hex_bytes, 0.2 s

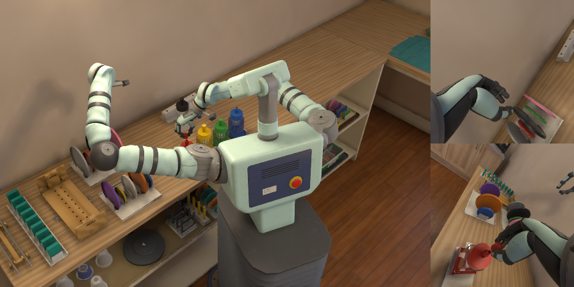R -117 1182 1329, 0 100 1, -98 0 -21, 10, tips 13 26 104, 19 50 105, 5 49 104. L -407 1020 1327, 0 100 0, 49 0 -87, 16, tips 13 -25 104, 20 -54 105, 5 -54 105. Base. Camera 1361, 0 68 73, 100 0 0

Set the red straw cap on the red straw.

8027FF8047EF8067FFFFF800800800800800800800800800800800800800800800CBA800800800800800800800800800800800800
